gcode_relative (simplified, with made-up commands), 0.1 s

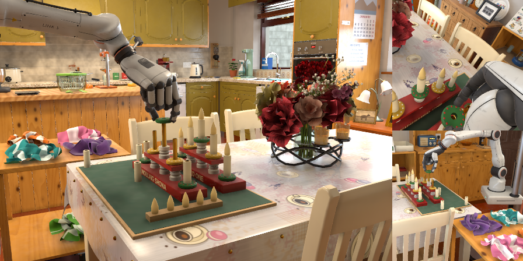R 693 235 985, 14 23 -96, 81 -59 -2, 26, tips 20 34 176, 22 98 178, 9 64 89, -14 61 79, -31 60 72. Camera 695 -863 1136, 8 98 -18, 100 -9 -1

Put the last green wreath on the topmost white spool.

G91 G1 X-0.1 Y0.0 Z-3.7 A0.0 B0.0 C0.0 S10.9
